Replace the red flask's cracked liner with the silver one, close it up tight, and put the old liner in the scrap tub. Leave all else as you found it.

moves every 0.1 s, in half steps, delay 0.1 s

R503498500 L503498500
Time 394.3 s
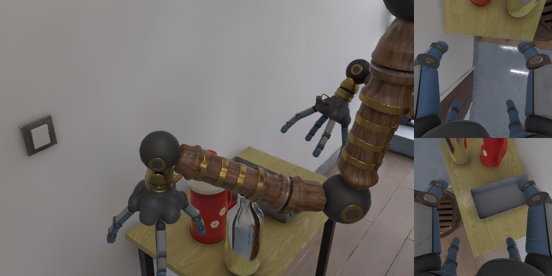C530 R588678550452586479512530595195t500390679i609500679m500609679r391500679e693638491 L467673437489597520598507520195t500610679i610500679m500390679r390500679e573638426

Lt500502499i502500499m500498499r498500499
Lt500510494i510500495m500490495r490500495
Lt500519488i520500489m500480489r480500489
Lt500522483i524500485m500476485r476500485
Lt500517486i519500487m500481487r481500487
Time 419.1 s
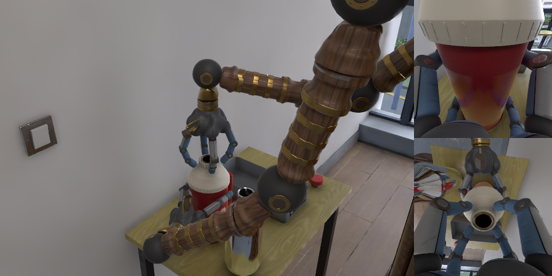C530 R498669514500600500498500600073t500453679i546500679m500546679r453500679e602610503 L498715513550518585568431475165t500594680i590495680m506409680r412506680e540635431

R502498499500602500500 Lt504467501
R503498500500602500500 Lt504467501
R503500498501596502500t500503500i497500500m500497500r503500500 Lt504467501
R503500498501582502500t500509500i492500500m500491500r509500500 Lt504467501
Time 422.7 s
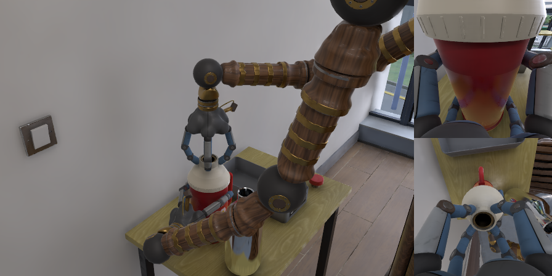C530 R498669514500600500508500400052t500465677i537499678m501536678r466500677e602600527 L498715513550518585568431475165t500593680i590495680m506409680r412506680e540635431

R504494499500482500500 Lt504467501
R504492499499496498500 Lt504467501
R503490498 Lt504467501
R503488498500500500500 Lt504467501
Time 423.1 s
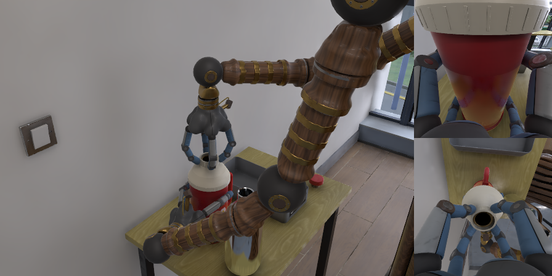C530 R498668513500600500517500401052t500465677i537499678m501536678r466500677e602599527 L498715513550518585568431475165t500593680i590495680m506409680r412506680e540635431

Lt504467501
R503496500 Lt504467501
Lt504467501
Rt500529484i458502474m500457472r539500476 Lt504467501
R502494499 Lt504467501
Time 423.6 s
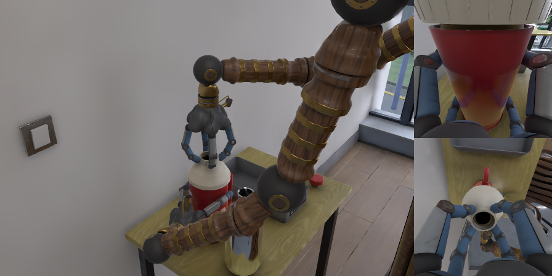C530 R498667514500600500517500401052t500465677i537499678m501536678r466500677e602599528 L498715513550518585568431475165t500593680i590495680m506409680r412506680e540635431

R503480500 Lt504467501
R504460499 Lt504467501
R504430499e489476519 Lt504467501
R506408498 Lt504467501
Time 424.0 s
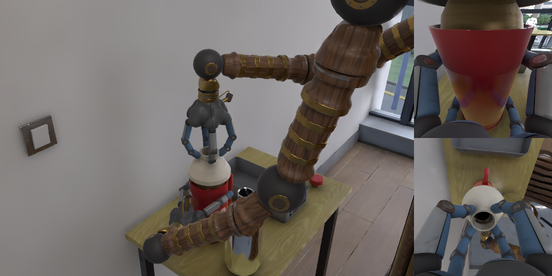C530 R499658513500600500517500401052t500465677i537500678m501536678r466500677e602597530 L498715513550518585568431475165t500593680i590495680m506409680r412506680e540635431

R519410498 Lt504467501
R538430494 Lt504467501
R570460489e538520524 Lt504467501
R597488486e563524540 Lt504467501
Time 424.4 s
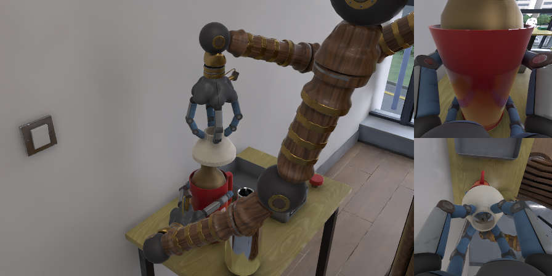C530 R507643512499600500517501401052t500465677i537500678m501536678r466500677e606597535 L498715513550518585568431475165t500594680i590495680m506409680r412506680e540635431

R605518485e573516552 Lt504467501
R597542486e571506556 Lt504467501
R581570488e564504547 Lt504467501
R567588492e559518520 Lt504467501
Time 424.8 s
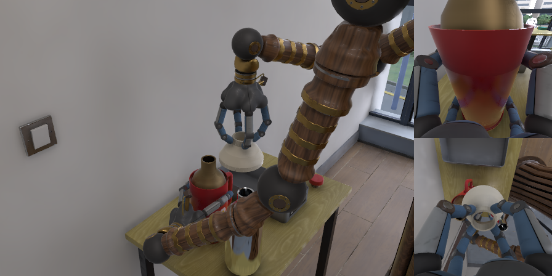C530 R527652509499600501517501401052t500465677i537500678m501536678r466500677e623601546 L498715513550518585568431475165t500593680i590495680m506409680r412506680e540635431

R558596493 Lt504467501
R551598491 Lt504467501
R548598491r539499476 Lt504467501
R546598487 Lt504467501
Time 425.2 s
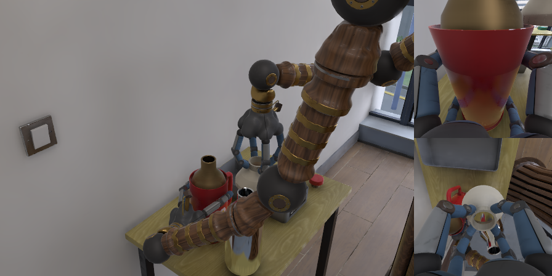C530 R538674508500600500517500401052t500465677i537500678m501536678r466500677e636610543 L498715513550518585568431475165t500593680i590495680m506409680r412506680e540635431

R543598484 Lt504467501
R542598483 Lt504467501
R539598482 Lt504467501
R539600482e536534462 Lt504467501
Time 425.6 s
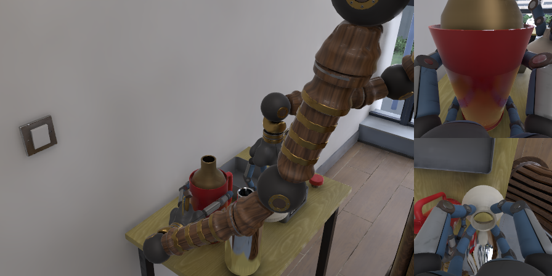C530 R547697504500600500517500401052t500465677i537500678m500536678r466500677e646618537 L498715513550518585568431475165t500593680i590495680m506409680r412506680e540635432

R537600486e534532462 Lt504467501
R533594490 Lt504467501
R522578496 Lt504467501
R512560499t500521490i469502484m500467482r528499485 Lt504467501
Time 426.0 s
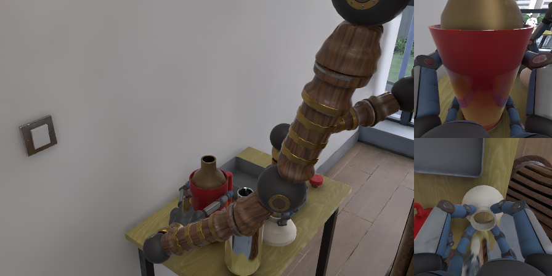C530 R554718502500600500517500401052t500465677i537500678m500536678r466500677e651623529 L498715513550518585568431475165t500593680i590495680m506409680r412506680e540635432

R506538498t500506497i490500496m500490496r509500496 Lt504467501
R503520500t500499500i501500500m500501500r499500500 Lt504467501
Rt500499500i501500500 Lt504467501
Rt500499500i501500500m500501500r499500500 Lt504467501
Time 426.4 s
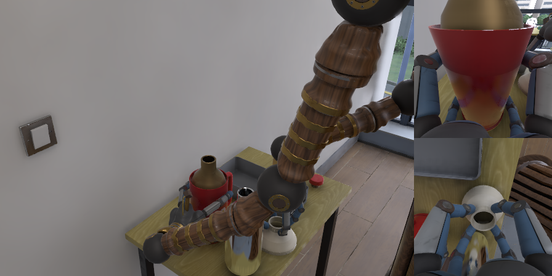C530 R554724502500600500517500401056t500462678i540500678m500538679r463500678e651624528 L498715513550518585568431475165t500593680i590495680m506409680r412506680e540635432

Rt500498500i501500500m500501500r499500500 Lt504467501
Rt500494500i506500500m500507500r493500500 Lt504467501
R502500499t500488500i513500500m500513500r485500500 Lt504467501
Ri510500500m500511500r488500500 Lt504467501
Ri505500500m500506500 Lt504467501
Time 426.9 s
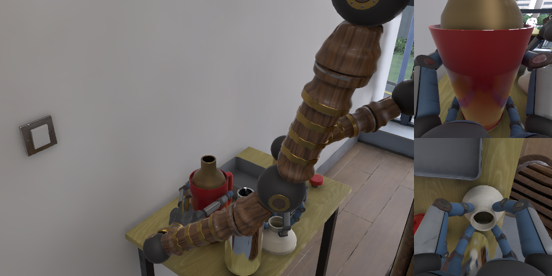C530 R554724502500600500517500401075t500453678i548500678m500547679r454500678e651624528 L498715513550518585568431475165t500593680i590495680m506409680r412506680e540635432

R503494500r498500500 Lt504467501
R503482500t500500501r499500501 Lt504467501
R500466500500502500500t500499501i501500500m500501500r499500501 Lt504467501
R493440500497506502500 Lt504467501
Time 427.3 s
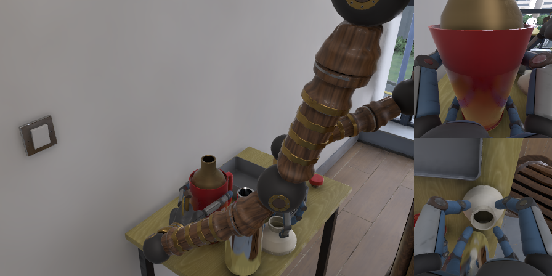C530 R554721502500600500517500401082t500449679i551500678m500551679r449500679e651624529 L498715513550518585568431475165t500593680i590495680m506409680r412506680e540635432

R487418503496508505500 Lt504467501
R474410505493510508500 Lt504467501
R460412508492514509500 Lt504467501
R452412509492514509500 Lt504467501
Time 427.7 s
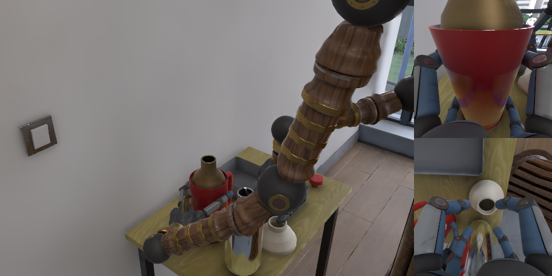C530 R549703503495600496509497400083t500449679i551500679m500551679r449500679e652622532 L498715513550518585568431475165t500593680i590495680m506409680r412506680e540635432

R450412508493514508500 Lt504467501
R449412509493514508500 Lt504467501
R449414509492514509500 Lt504467501
R447416510492514509500 Lt504467501
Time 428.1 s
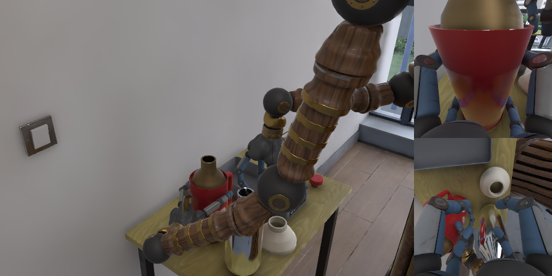C530 R537684505488599492499492400083t500449679i552500679m500551679r449500679e646619535 L498715513550518585568431475165t500593680i590495680m506409680r412506680e540635432

R446418511492514509500 Lt504467501
R441422512492514509500 Lt504467501
R435428514493514510500 Lt504467501
R425440517493514510500 Lt504467501
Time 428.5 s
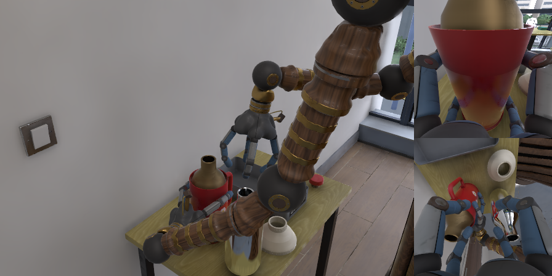C530 R523666508481597488488485402083t500449679i552500679m500551679r449500679e636613538 L498715513550518585568431475165t500593680i590495680m506409680r412506680e540635432

R417454521493514510500 Lt504467501
R416470522491514512500 Lt504467501
R427488521491514512500e458474505 Lt504467501
R453514514495512509500 Lt504467501
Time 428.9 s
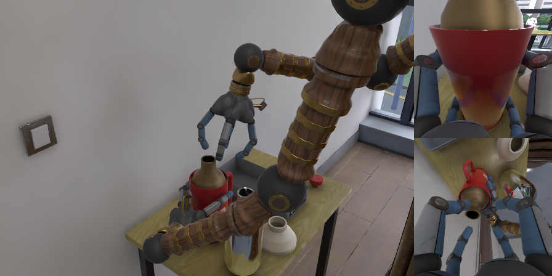C530 R504657512473595484479478405083t500449679i552500679m500551679r449500679e624606540 L498715513550518585568431475165t500593680i590495680m506409680r412506680e540635431

R478536507496508508500 Lt504467501
R495550504 Lt504467501
R502552503t500504500i497500500m500497500r504500500 Lt504467501
R504544499t500510500i492500500m500491500r509500500 Lt504467501
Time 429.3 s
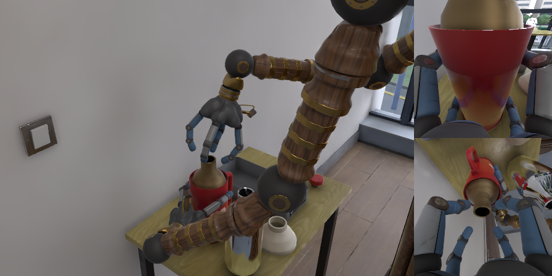C530 R499666514469593483475475406083t500449679i551500679m500551679r449500679e624609537 L498715513550518585568431475165t500593680i590495680m506409680r412506680e540635431

R503532498t500513500i489500500m500488500r512500500 Lt504467501
R503516500t500513500i489500500m500488500r513500500 Lt504467501
Rt500513500i489500500m500488500r513500500 Lt504467501
Rt500513500i488500500m500488500r513500500 Lt504467501
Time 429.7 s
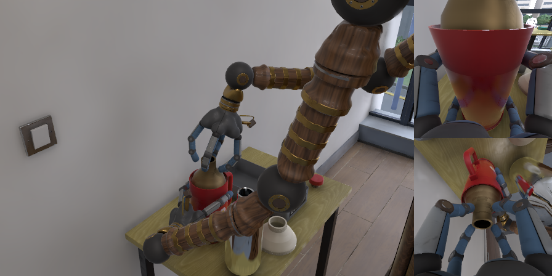C530 R499671514468593483475475406055t500464679i540500679m500539679r462500679e625610536 L498715513550518585568431475165t500593680i590495680m506409680r412506680e540635431

Rt500507500i488500500m500488500r513500500 Lt504467501
Rt500498499i488500500m500500499r501500499 Lt504467501
Rt500511495i490500495m500486493r513500493 Lt504467501
R503498498t500524488i474501484m500470483r531501482 Lt504467501
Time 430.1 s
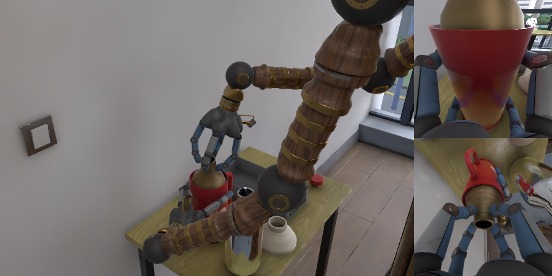C530 R499671514468593483475475406047t500468680i532499681m500535680r467499681e625610536 L498715513550518585568431475165t500593680i590495680m506409680r412506680e540635432

R502484496502500496500t500532482i463501474m500459474r544501472 Lt504467501
R500466497504500495500t500532480i459500472m499455470r545500469 Lt504467501
R500450497504500492500t500533480i458500471m498453469r545500469 Lt504467501
R500438497504500492500 Lt504467501
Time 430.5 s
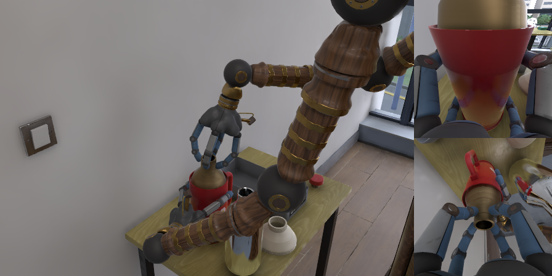C530 R499669514471594485475477406042t500472679i531500678m502533679r470500679e623608537 L498715513550518585568431475165t500593680i590495680m506409680r412506680e540635431

R502420499504500495500m497454470 Lt504467501
R503408500500500497500 Lt504467501
R504400499 Lt504467501
R504394499e477460525 Lt504467501
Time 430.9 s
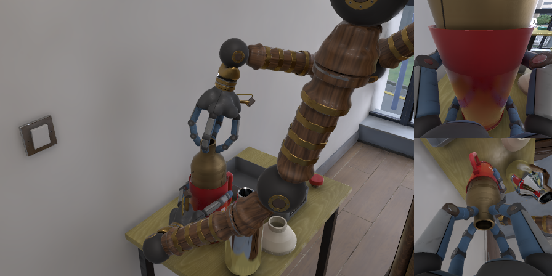C530 R499650514475596487473480406041t500472679i531500678m501533679r470499679e617601541 L498715513550518585568431475165t500593680i590495680m506409680r412506680e540635431

R503390500e474454528 Lt504467501
R502392499e471452525 Lt504467501
R503396498e470452520 Lt504467501
R506400501e475454520 Lt504467501
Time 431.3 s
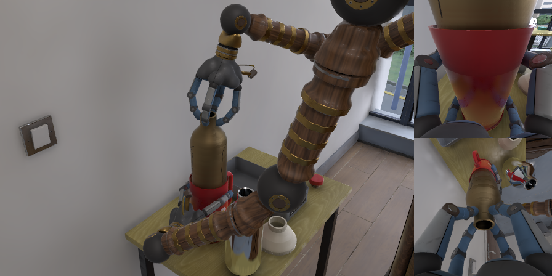C530 R499627514475596487473480406041t500472679i531500678m501533679r470499679e612591547 L498715513550518585568431475165t500593680i590495680m506409680r412506680e540635432

R514420515500506500500e487468520 Lt504467501
R527444532500510500500e509484521 Lt504467501
R547474555499512498500e535504523 Lt504467501
R562496574499514498500t500532480i458500470m496454470r544502469e555516526 Lt504467501
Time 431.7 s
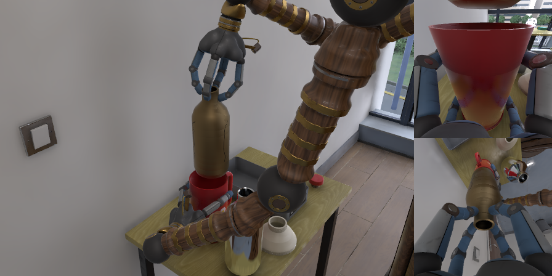C530 R503612519474596488469480407041t500472679i531500678m501533679r470499679e615588552 L498715513550518585568431475165t500593680i590495680m506409680r412506680e540635432

R567510580500516500500e567526524 Lt504467501
R565516581500516500500e566526520 Lt504467501
R563528578502514499500e565528513 Lt504467501
R560534575502514499500e565528508 Lt504467501
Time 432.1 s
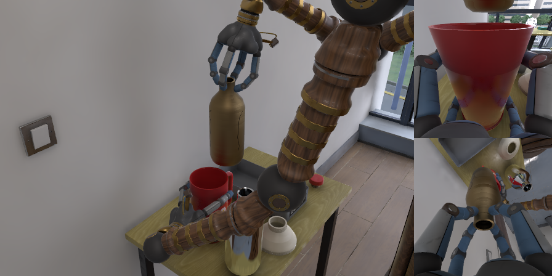C530 R517615537472596491458480412041t500472679i531500678m501533679r470499679e630595556 L498715513550518585568431475165t500593680i590495680m506409680r412506680e540635432

R558540572500514500500e564530504 Lt504467501
R559542573499514498500e563530500 Lt504467501
R559544573500516497500e560526496 Lt504467501
R559544573502516499500e556524494 Lt504467501
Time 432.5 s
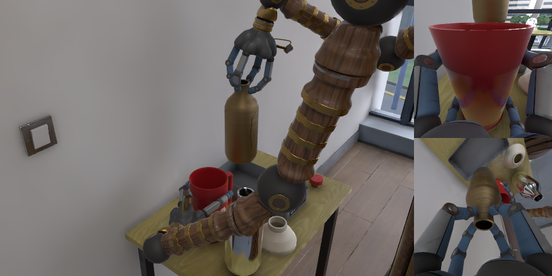C530 R529625554472596494448479417041t500472679i531500678m501533679r470499679e645602555 L498715513550518585568431475165t500593680i590495680m506409680r412506680e540635432

R558544572500514500500e555524493 Lt504467501
R558542572500514500500e552522493 Lt504467501
R558542572502516499500i458500471m496454470r545503469e548518491 Lt504467501
R556544573502516499500e544516489 Lt504467501
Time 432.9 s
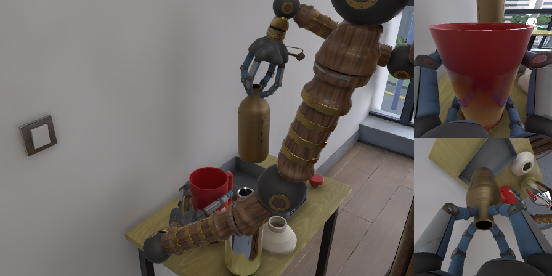C530 R541636571471596497439479424041t500472679i531500678m501533679r470499679e658608553 L498715513550518585568431475165t500593680i590495680m506409680r412506680e540635432

R556544573502516499500e541514488 Lt504467501
R556544573502516499500e538514491 Lt504467501
R558544572500514500500e535512490 Lt504467501
R556546570500514500500e533510490 Lt504467501
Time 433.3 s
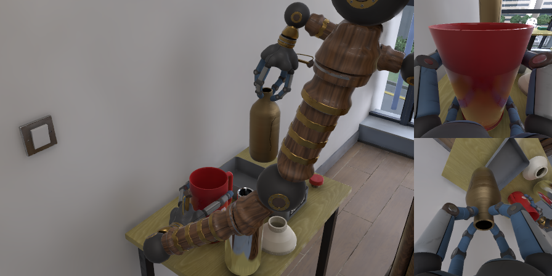C530 R554647588472596500430480431041t500472679i531500678m501533679r470499679e667612550 L498715513550518585568431475165t500593680i590495680m506409680r412506680e540635432

R555548569502516499500e528508491 Lt504467501
R552554564502516499500e523508490 Lt504467501
R543560555503516500500e516510488 Lt504467501
R533564540503514500500e509510485 Lt504467501
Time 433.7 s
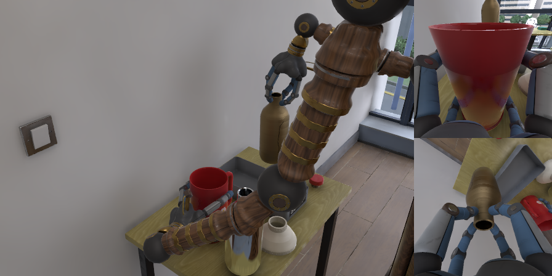C530 R565660604472596504423480440041t500472679i531500678m501533679r470499679e672614547 L498715513550518585568431475165t500593680i590495680m506409680r412506680e540635432

R516560518500508500500e500510487 Lt504467501
R505552504500504500500t500523487i469500481m497466481r534503480e495508491 Lt504467501
R499534496t500507497i490500496m499489496r511501496 Lt504467501
R502514496t500499500i501500500m500501500r499500500 Lt504467501
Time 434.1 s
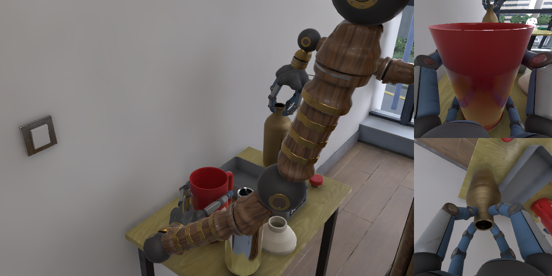C530 R568672608472596505420479444042t500472679i531500678m501533679r470499679e673616544 L498715513550518585568431475165t500593680i590495680m506409680r412506680e540635432

R502502496t500499500i501500500 Lt504467501
Rt500499499i501500499m500501499r499500499 Lt504467501
Rt500498499i501500499m500501499r499500499 Lt504467501
Rt500493500i506500500m500505500r494500500 Lt504467501
